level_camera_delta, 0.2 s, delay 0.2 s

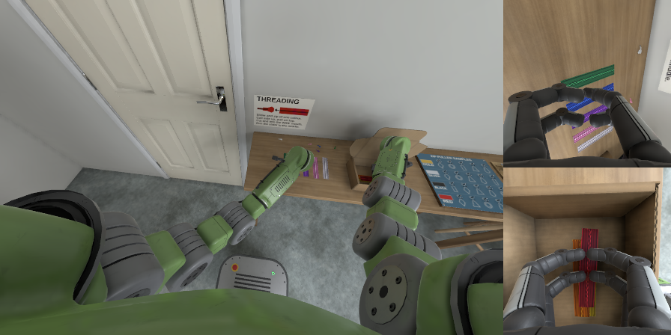R 633 732 407, 34 94 -5, -14 0 -99, 1, tips 18 -10 131, 18 7 131, -18 10 130, -18 -10 130. L 182 696 475, 5 86 50, 26 -50 83, 0, tips 0 0 147, 18 -11 108, -18 -11 109, -18 12 109. Base. Camera 751, 0 84 55, 100 0 0

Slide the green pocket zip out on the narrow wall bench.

R500500500500500500511t500495500i500507500m500504500r500495500 L500500500t500500500i500500500m500500500r500500500 B500500500
